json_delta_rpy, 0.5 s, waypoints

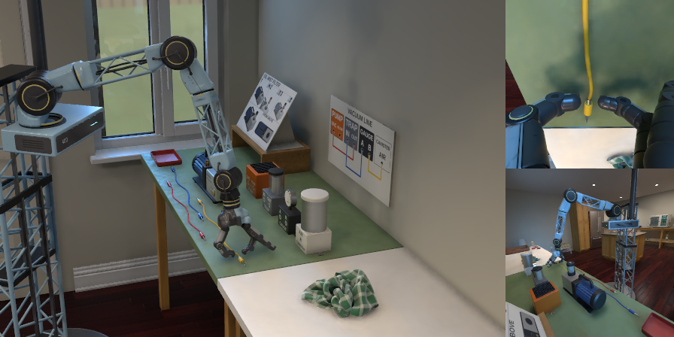R 753 75 15, 18 -13 -98, 78 62 6, 25, tips 0 -25 157, 30 120 161, 0 22 160, -30 120 161. Base. Camera 1468 -2114 1218, -27 89 -36, 96 29 0

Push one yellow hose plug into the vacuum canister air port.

{"arm": {"position": {"x": 6.2, "y": -6.5, "z": -10.0}, "rotation": {"roll": 0.0, "pitch": -0.1, "yaw": 0.0}, "thumb": {"thumb_x": 0.0, "thumb_y": -0.3, "thumb_z": -0.4}, "index": {"index_x": 0.0, "index_y": 4.0, "index_z": -3.6}, "middle": {"middle_x": 0.0, "middle_y": 0.3, "middle_z": 0.1}, "ring": {"ring_x": 0.0, "ring_y": 4.0, "ring_z": -3.6}}, "base": {"forward": 0.0, "left": 0.0, "turn_left": 0.1}}
